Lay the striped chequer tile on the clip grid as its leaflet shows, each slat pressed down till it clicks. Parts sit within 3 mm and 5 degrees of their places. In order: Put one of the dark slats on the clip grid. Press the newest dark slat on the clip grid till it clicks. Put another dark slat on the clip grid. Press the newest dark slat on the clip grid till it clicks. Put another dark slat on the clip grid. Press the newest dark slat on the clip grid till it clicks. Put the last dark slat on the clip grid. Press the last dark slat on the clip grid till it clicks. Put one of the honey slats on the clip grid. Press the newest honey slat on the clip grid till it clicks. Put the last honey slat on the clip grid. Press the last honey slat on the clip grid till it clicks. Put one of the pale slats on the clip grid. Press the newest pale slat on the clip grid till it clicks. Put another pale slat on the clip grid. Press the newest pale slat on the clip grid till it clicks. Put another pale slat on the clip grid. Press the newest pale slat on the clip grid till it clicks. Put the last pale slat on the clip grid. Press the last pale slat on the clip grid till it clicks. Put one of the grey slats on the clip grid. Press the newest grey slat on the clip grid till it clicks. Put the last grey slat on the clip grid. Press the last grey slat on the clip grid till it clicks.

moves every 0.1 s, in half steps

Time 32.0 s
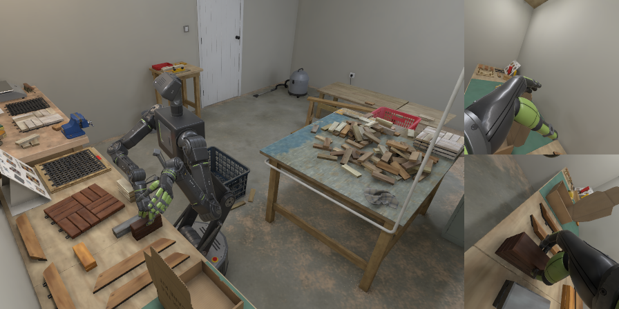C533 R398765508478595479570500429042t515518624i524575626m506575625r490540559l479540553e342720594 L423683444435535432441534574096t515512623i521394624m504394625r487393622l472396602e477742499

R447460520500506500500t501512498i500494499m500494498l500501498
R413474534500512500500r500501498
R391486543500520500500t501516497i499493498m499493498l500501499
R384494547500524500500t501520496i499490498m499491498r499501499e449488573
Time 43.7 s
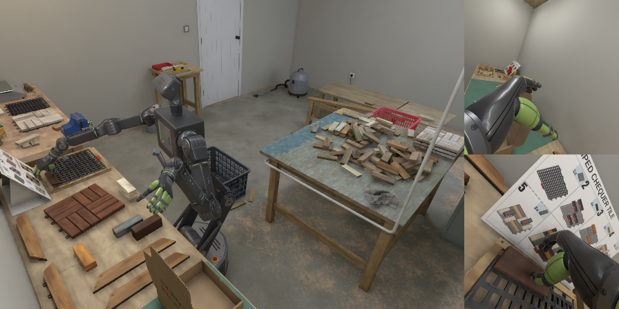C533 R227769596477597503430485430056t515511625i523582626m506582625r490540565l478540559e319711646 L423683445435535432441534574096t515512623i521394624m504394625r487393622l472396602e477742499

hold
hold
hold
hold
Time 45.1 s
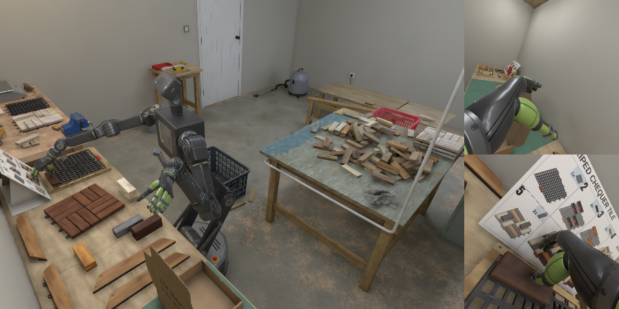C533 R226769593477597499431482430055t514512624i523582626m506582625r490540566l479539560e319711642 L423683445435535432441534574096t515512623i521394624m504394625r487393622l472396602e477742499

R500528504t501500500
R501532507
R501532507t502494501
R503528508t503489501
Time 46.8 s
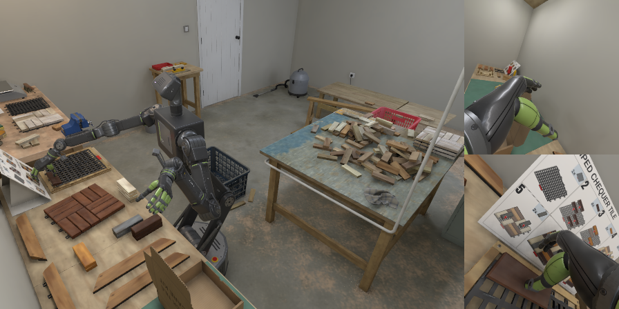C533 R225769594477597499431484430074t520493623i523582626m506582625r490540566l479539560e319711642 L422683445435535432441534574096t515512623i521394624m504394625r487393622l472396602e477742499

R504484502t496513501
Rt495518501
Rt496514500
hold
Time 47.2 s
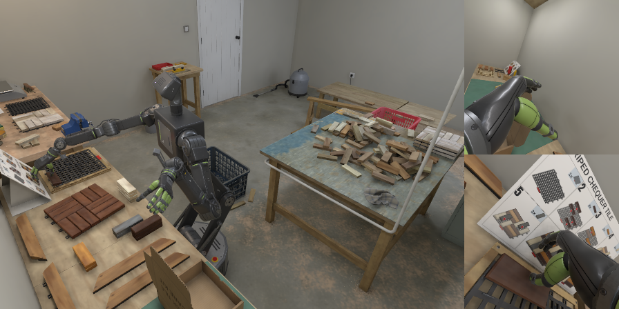C533 R225768594477597499431483430057t515510624i523582626m506582625r490540566l479539560e319710644 L423683445435535432441534574096t515512623i521394624m504394625r487393622l472396602e477742499

R506498505
R521496520500498500500t500501500
R534500531500496500500
R536512532
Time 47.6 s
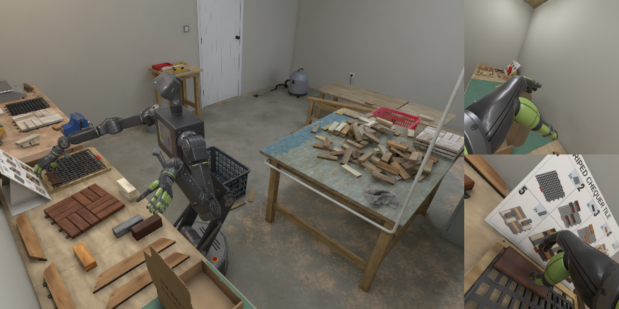C533 R230768598477597499432483429056t515511624i523582626m506582625r490540566l479539560e320712653 L423683445435535432441534574096t515512623i521394624m504394625r487393622l472396602e477742499

R526520520500498500500
R510514507500498500500
R498502495
R494498490
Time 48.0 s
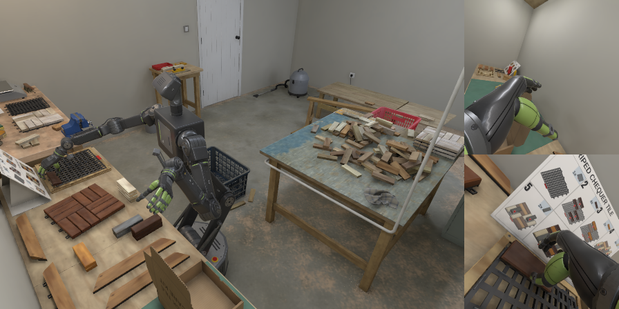C533 R231771599477597498433483428056t515511624i523582626m506582625r490540566l479539560e321713656 L423683445435535432441534574096t515512623i521394624m504394625r487393622l472396602e477742499

R493496492
R494496495t500501500
R494498495
R494498495
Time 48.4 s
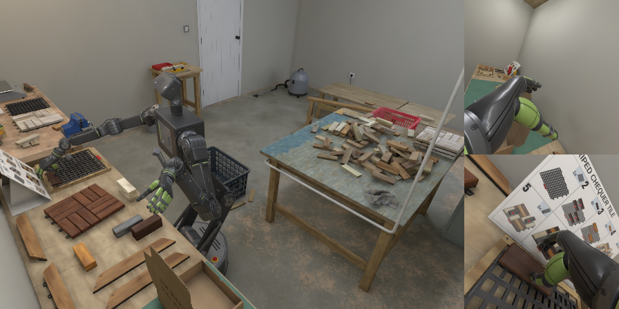C533 R229771597477597498433483428057t515511624i523582626m506582625r490540566l479539560e321713652 L423683445435535432441534574096t515512623i521394624m504394625r487393622l472396602e477742499

R495496493
R495486493t500502501
R490480493
R486486488t500501500
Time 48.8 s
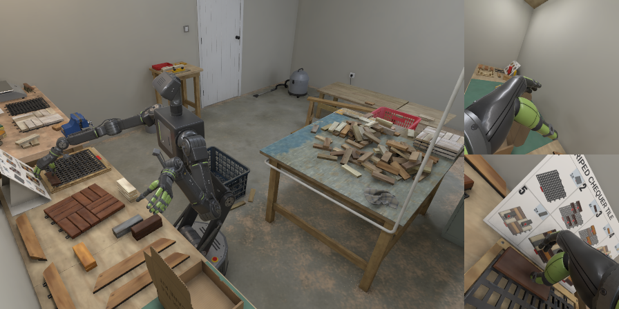C533 R227768596477597498433483428055t515512625i523582626m506582625r490540566l479539560e320712649 L423683445435535432441534574096t515512623i521394624m504394625r487393622l472396602e477742499

R488498485
hold
R500500500t500499500
hold
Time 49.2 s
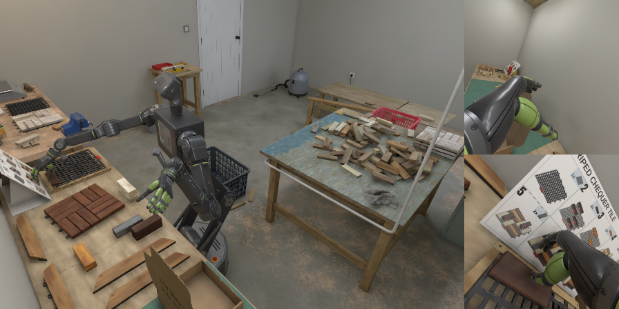C533 R226769594477597498433483428055t515512624i523582626m506582625r490540566l479539560e319711643 L423683444435535432441534574096t515512623i521394624m504394625r487393622l472396602e477742499

hold
R502502501
R502514501
R503522499
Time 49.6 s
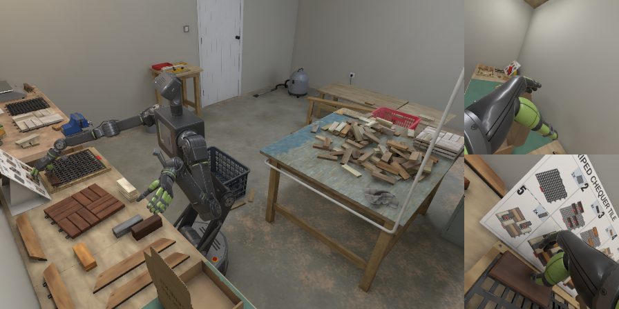C533 R225769594477597498433483428056t514511624i523582626m506582625r490540566l479539560e319711641 L423683445435535432441534574096t515512623i521394624m504394625r487393622l472396602e477742499

R504528502
R501530503
R500532504t504501500
R499534506t504502501
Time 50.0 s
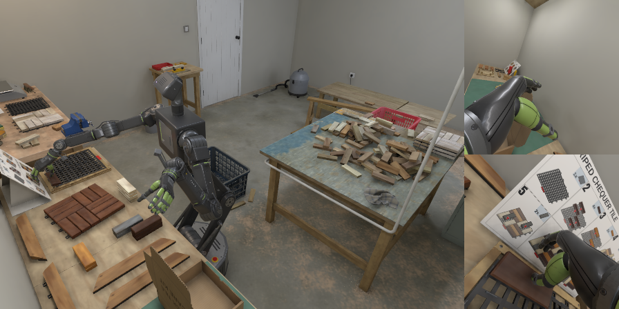C533 R226770593477597499433483428057t512510624i523582626m506582625r490540566l479539560e319710637 L424683444435535432441533574096t515512623i521394624m504394625r487393622l472396602e477742499

R501536507t505503501
R502538505t505503501
Rt506503501
hold
Rt507502501
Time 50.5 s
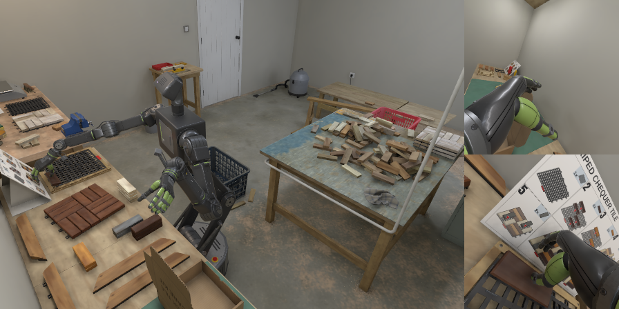C533 R226770594477597500432484428056t513511624i523582626m506582625r490540566l479539560e319710636 L424683445435535432441534574096t515512623i521394624m504394625r487393622l472396602e477742499

hold
Rt507503501
Rt507503501
R501532503t508503501
R501512503
R501496503
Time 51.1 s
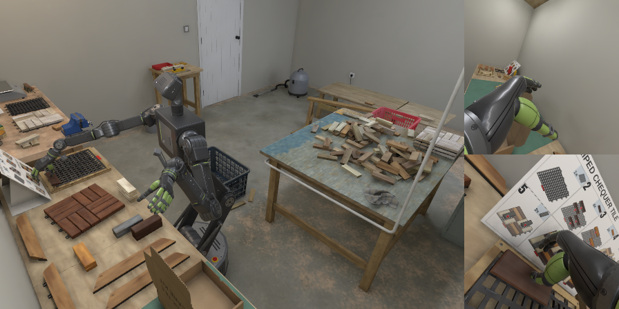C533 R226769594478597500433485428054t516513624i523582626m506582625r490540566l479539560e319710638 L423683445435535432441534574096t515512623i521394624m504394625r487393622l472396602e477742499

R500486500t507501501
R503484499
R506486501t499499500
R505490503t495498500
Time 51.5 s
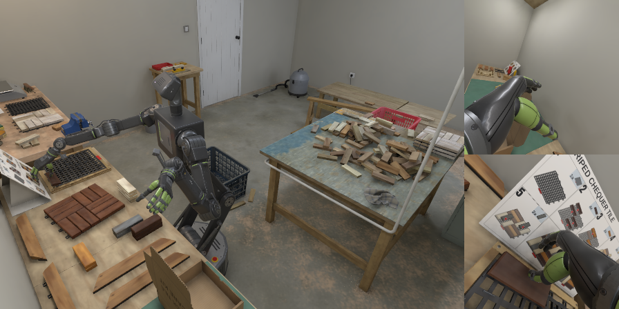C533 R225767594477597499433483428054t520513625i523582626m506582625r490540566l479539560e319711643 L423683445435535432441534574096t515512623i521394624m504394625r487393622l472396602e477742499

Rt495498499
Rt496499499
R502498505
R504498518
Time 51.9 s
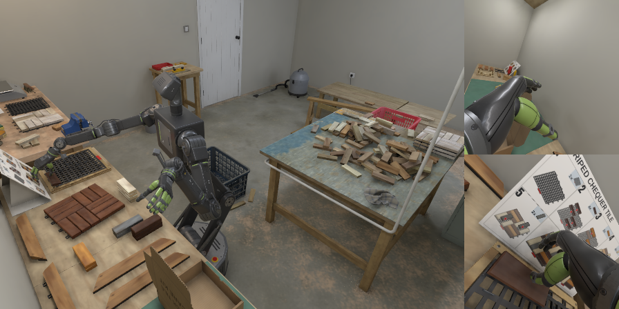C533 R225767595477597499433483428055t515512624i523582626m506582625r490540566l479539560e319711644 L423683444435535432441534574096t515512623i521394624m504394625r487393622l472396602e477742499

R507498535500498500500
R509498549500496500500
R508502551498496499500
R506514537
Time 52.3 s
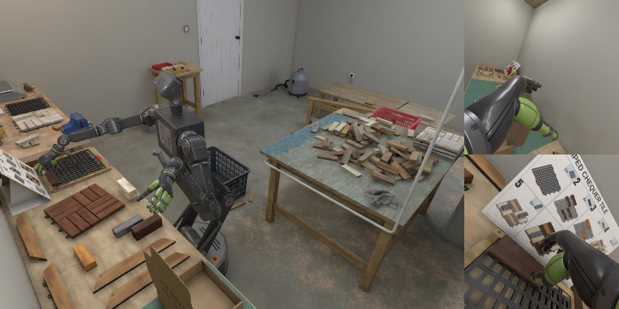C533 R227768604477597498434483426055t515512624i523582626m506582625r490540566l479539560e320712652 L423683445435535432441534574096t515512623i521394624m504394625r487393622l472396602e477742499

R503520515
R500514500
R495502493
R493496492
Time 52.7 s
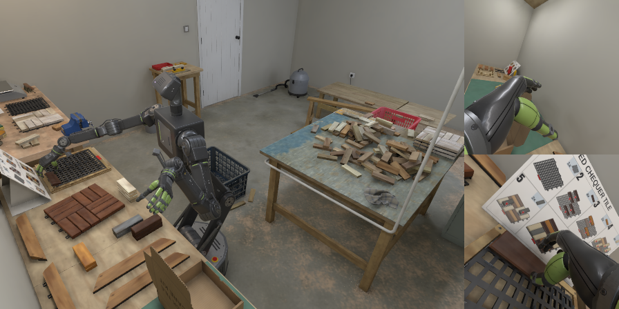C533 R225771604477597497435483426055t515512624i523582626m506582625r490540566l479539560e320713650 L423683445435535432441534574096t515512623i521394624m504394625r487393622l472396602e477742499

R494496495
R494498495
R495498493
R496498494
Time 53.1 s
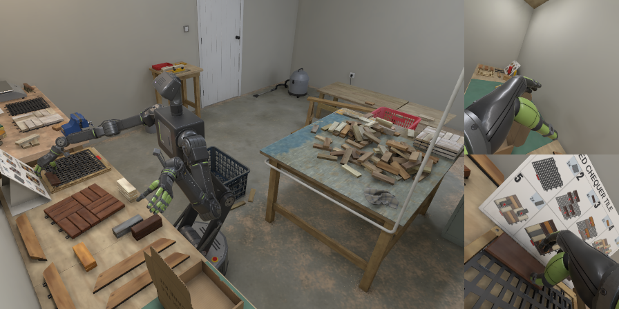C533 R224771603477597498435483426057t515510624i523582626m506582625r490540566l479539560e319711643 L423683445435535432441534574096t515512623i521394624m504394625r487393622l472396602e477742499

R498496490
R502486483
R506478470t501503501
R512486463t501501500
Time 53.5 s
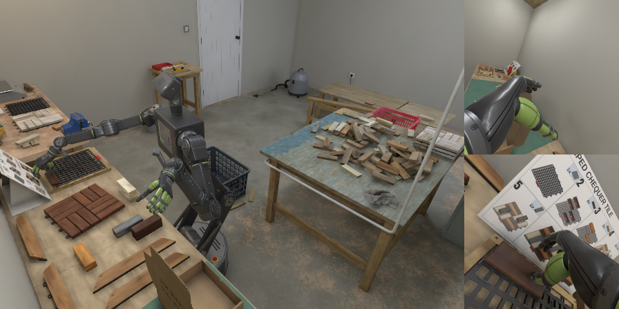C533 R224768597477597498435483426055t515512625i523582626m506582625r490540566l479539560e319710642 L423683445435535432441534574096t515512623i521394624m504394625r487393622l472396602e477742499

R514500464
R508502479
R504498493
hold
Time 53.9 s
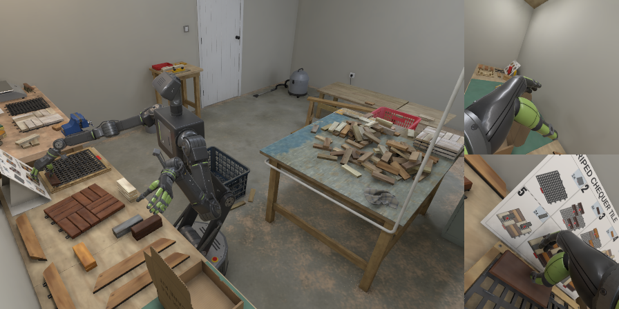C533 R225769593477597498435483426055t515512624i523582626m506582625r490540566l479539560e319711640 L423683445435535432441534574096t515512623i521394624m504394625r487393622l472396602e477742499

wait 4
R503498504
hold
hold
R504496502
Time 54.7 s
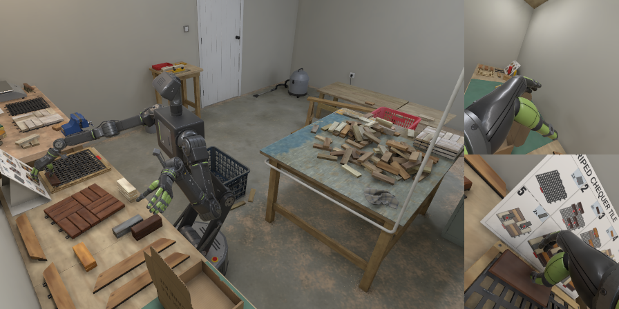C533 R225769594477597498435483426055t515512624i523582626m506582625r490540566l479539560e319711640 L423683445435535432441534574096t515512623i521394624m504394625r487393622l472396602e477742499

hold
R504506500
R506520501
R506522501
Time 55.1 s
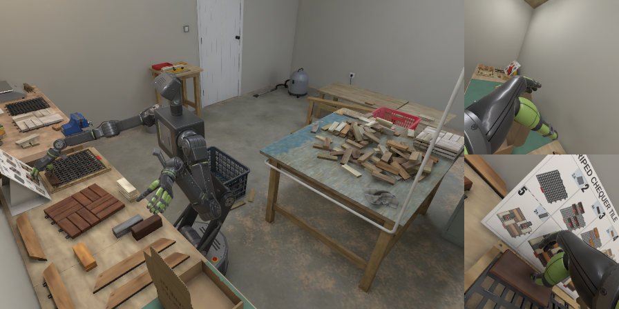C533 R225769594477597497435482426056t514512624i523582626m506582625r490540566l479539560e319711640 L423683445435535432441534574096t515512623i521394624m504394625r487393622l472396602e477742499

R505528503t501500501
R503530504t502499501
R500532504
R500534504t505499501
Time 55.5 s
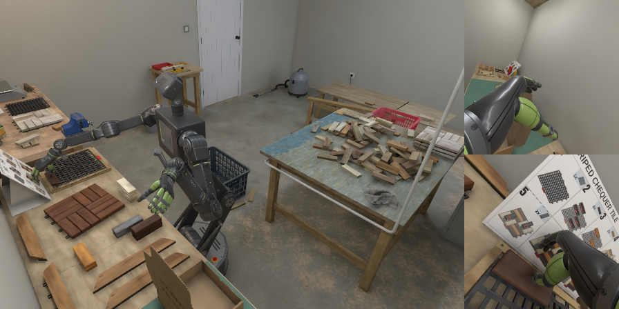C533 R226770593477597498434483426055t512512624i523582626m506582625r490540566l479539560e319710636 L424683444435535432441533574096t515512623i521394624m504394625r487393622l472396602e477742499

R502536505
R502538505
R502538505497498501500t506499502
hold
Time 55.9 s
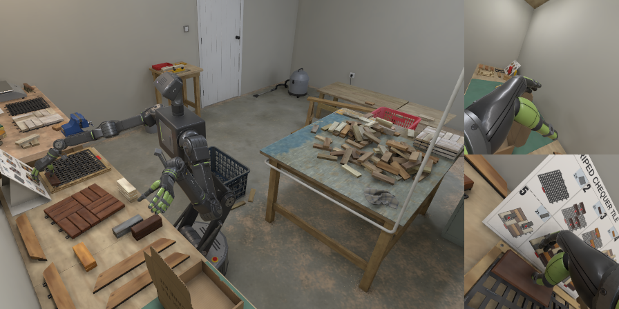C533 R226769593477597498434483426055t512512624i523582626m506582625r490540566l479539560e319710635 L424683445435535432441534574096t515512623i521394624m504394625r487393622l472396602e477742499

Rt507498502
R502540505t507498501
Rt508498501
hold
R502526505t509498501
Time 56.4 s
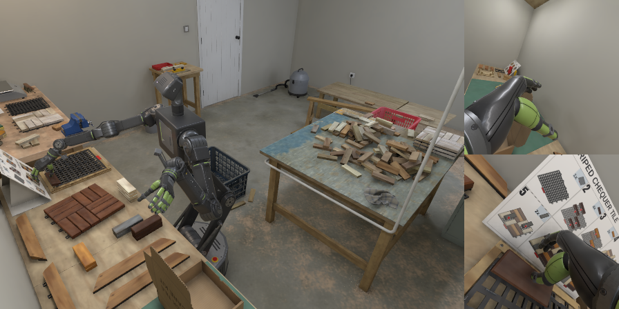C533 R226769594478597498435484426054t513513625i523582626m506582625r490540566l479539560e319709635 L424683445435535432441534574096t515512623i521394624m504394625r487393622l472396602e477742499

R502506505t509498500
R501494503
R504486500t506496500
R506484501
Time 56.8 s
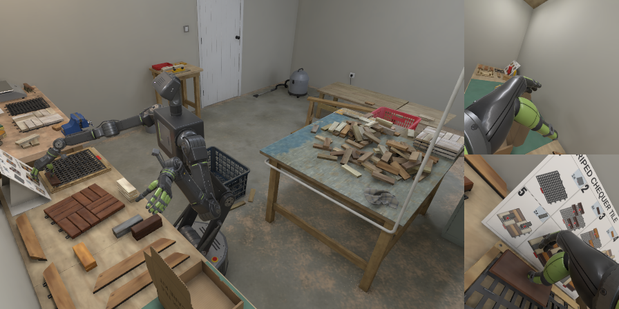C533 R226768594478597498435483426057t521510625i523582626m506582625r490540566l479539560e319711642 L422683444435535432441534574096t515512623i521394624m504394625r487393622l472396602e477742499

R505488503t496501500
Rt494502499
hold
hold
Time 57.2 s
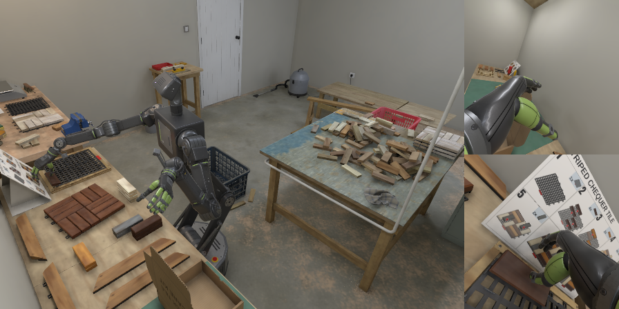C533 R226767594477597497435483426056t516512624i523582626m506582625r490540566l479539560e319711643 L423683445435535432441534574096t515512623i521394624m504394625r487393622l472396602e477742499

Rt499500500
R502496505
R502496523
R499496542500498500500
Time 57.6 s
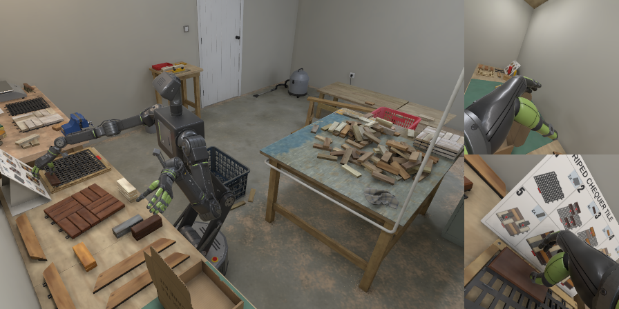C533 R226767597477597497435483426056t516512624i523582626m506582625r490540566l479539560e319711644 L423683444435535432441534574096t515512623i521394624m504394625r487393622l472396602e477742499

R498498557500496500500
R497500559500496500500
R498514544
R499522524
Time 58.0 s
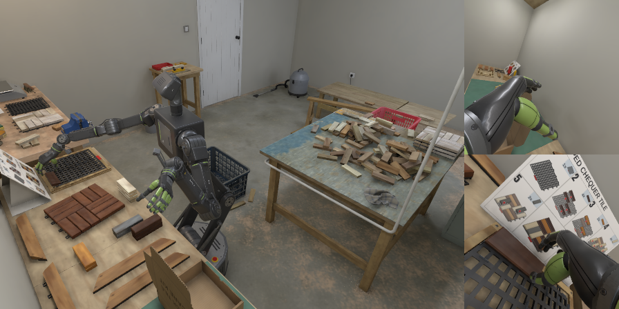C533 R224770607477597497437483425056t515512624i523582626m506582625r490540566l479539560e320712648 L423683445435535432441534574096t515512623i521394624m504394625r487393622l472396602e477742499

R498514504
R494500495
R495496493
R499498493e493466443
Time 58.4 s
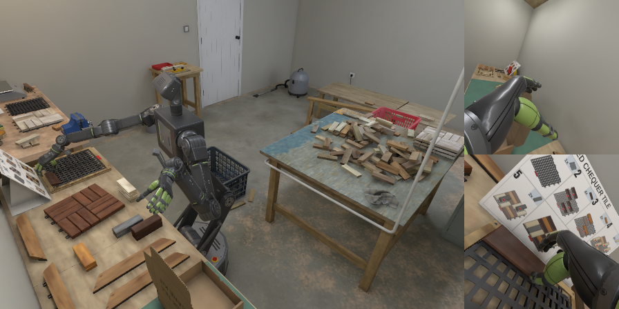C533 R223771607477597497437483425056t515512624i523582626m506582625r490540566l479539560e319709640 L423683445435535432441534574096t515512623i521394624m504394625r487393622l472396602e477742499

R505498496e493480461
R506498496e498494486
hold
R504498502500500500500
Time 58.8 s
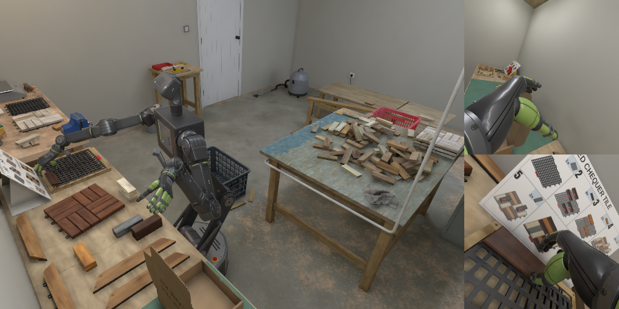C533 R223771606477597497437483424056t515511624i523582626m506582625r490540566l479539560e318706635 L423683445435535432441534574096t515512623i521394624m504394625r487393622l472396602e477742500

hold
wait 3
R504498500
Re500494491
hold
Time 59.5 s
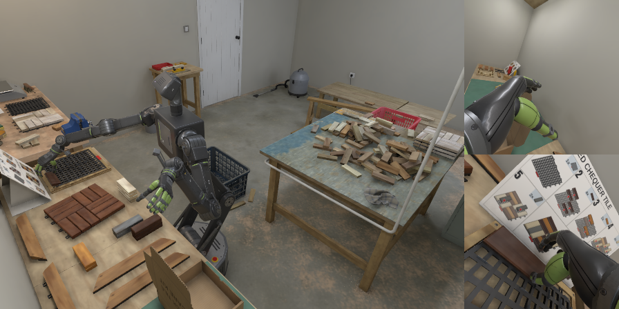C533 R223771606477597497437483424056t515511624i523582626m506582625r490540566l479539560e318705635 L423683445435535432441534574096t515512623i521394624m504394625r487393622l472396602e477742500

hold
hold
R493484505503504504500t500498500i500502500m500502500e503522542
R499478502504506505500t500497500
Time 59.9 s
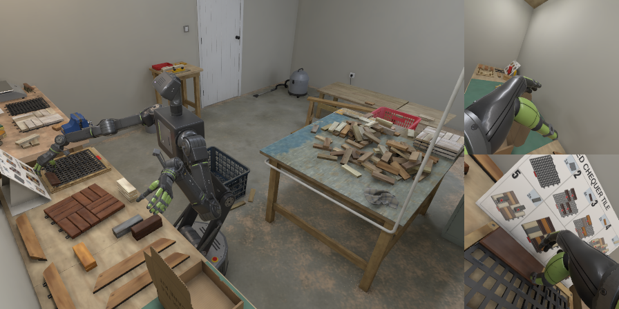C533 R222769606476597499436483425058t515511624i523583626m506583625r490540566l479539560e318707638 L423683444435535432441534574096t515512623i521394624m504394625r487393622l472396602e477742499

R521490495504506505500t500498500
R534496486504506505500
R535496480506508505500
R531494478507512508500
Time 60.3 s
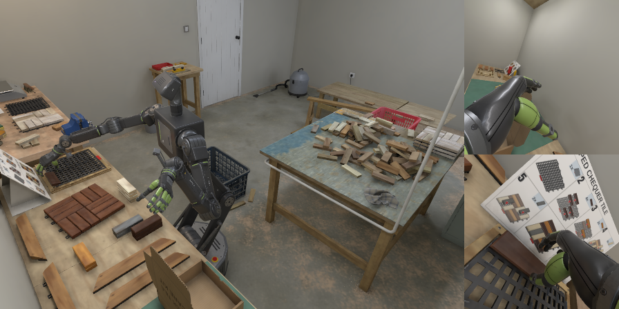C533 R227769604473596504433485427060t515509624i523584625m506584625r490540566l479539560e321712655 L423683445435535432441534574096t515512623i521394624m504394625r487393622l472396602e477742499

R530500481507512508500
R528504485507510508500
R522510489506508505500t500503500i500499500m500499500
R513518493t501508500i500497500m500497500r500500499l500501499
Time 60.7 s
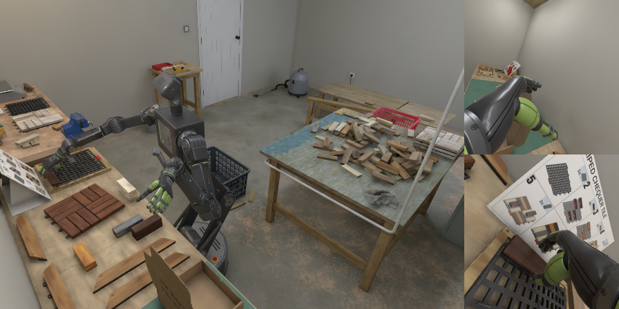C533 R232771601468594512428485432058t515511624i523584626m506584625r490540566l479539560e322713660 L423683445435535432441534574096t515512623i521394624m504394625r487393622l472396602e477742499

R505522498t500503500i500499500m500499500r499500500l500501500
R502522501t501513499i500494500m500493499r500500499l500500499
R502516501t500503500i500498500m500498500r500500501l500499500
R502508501t500497500
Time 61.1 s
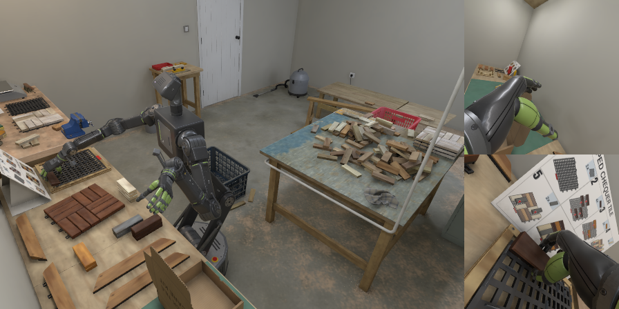C533 R233775601468594512428485432046t515518624i523580626m506580625r490540566l479539559e323715658 L423683445435535432441534574096t515512623i521394624m504394625r487393622l472396602e477742499

Rl500500501
hold
Rt500505500i500495500m500495500
Rt500505500
